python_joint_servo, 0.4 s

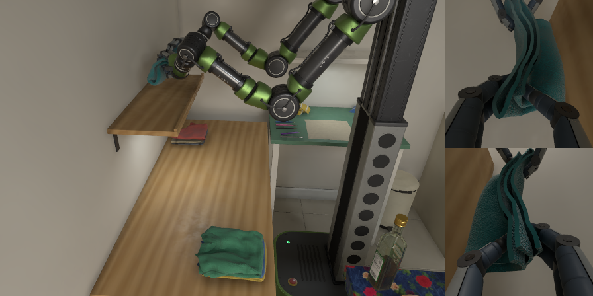R joints 3 27 100 32 -95 -38, 729 -88 550, 67 73 -11, 7 9 99, 5, tips 0 -10 145, 12 13 148, -12 12 148. L joints 0 28 99 31 -94 -37, 730 58 550, 66 -75 -11, -7 8 -99, 4, tips 0 8 145, 12 -13 148, -12 -13 148. Torso joints 843. Base. Camera 398 1243 891, 8 -86 -51, -100 -9 -1
right.servo_j([0.050, 0.477, 1.747, 0.559, -1.659, -0.666])
right.gripper.move(0.005)
right.move_thumb(0.000, -0.010, 0.145)
right.move_index(0.012, 0.013, 0.148)
right.move_middle(-0.012, 0.012, 0.148)
left.servo_j([-0.004, 0.483, 1.732, 0.545, -1.637, -0.645])
left.gripper.move(0.004)
left.move_thumb(0.000, 0.008, 0.145)
left.move_index(0.012, -0.013, 0.148)
left.move_middle(-0.012, -0.013, 0.148)
torso.move(0.843)
base.move(0.000, 0.000, 0.000)

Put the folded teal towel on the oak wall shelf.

right.servo_j([0.042, 0.559, 1.561, 0.534, -1.589, -0.709])
right.gripper.move(0.000)
right.move_thumb(0.000, 0.014, 0.132)
right.move_index(0.012, -0.010, 0.137)
right.move_middle(-0.012, -0.011, 0.137)
left.servo_j([-0.008, 0.568, 1.545, 0.521, -1.570, -0.693])
left.gripper.move(0.000)
left.move_thumb(0.000, -0.016, 0.131)
left.move_index(0.012, 0.011, 0.136)
left.move_middle(-0.012, 0.010, 0.137)
